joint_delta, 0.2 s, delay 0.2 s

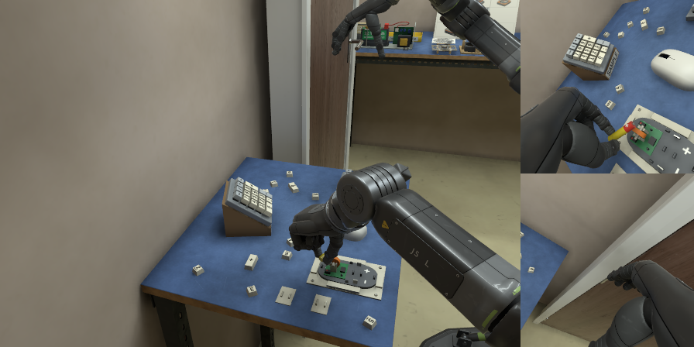R joints 130 43 -80 96 -95 99 -124, 507 -203 306, 1 0 -100, 100 -10 1, 96, tips 15 -12 123, 21 106 124, 4 106 125, -13 107 122, -28 104 102. L joints 85 76 -68 114 88 -64 10, 474 301 66, -2 -5 -100, -88 48 0, 0, tips 15 -34 125, 16 -55 126, 7 -44 66, -10 -41 59, -22 -40 54. Torso joints 203. Base. Camera 355 844 560, 34 -80 -50, -93 -36 -5

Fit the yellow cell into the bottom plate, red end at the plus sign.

R499500500499499499499500 L513511496661300386841499t501494498i501506497m500500500r500500501l500500500 B500500500
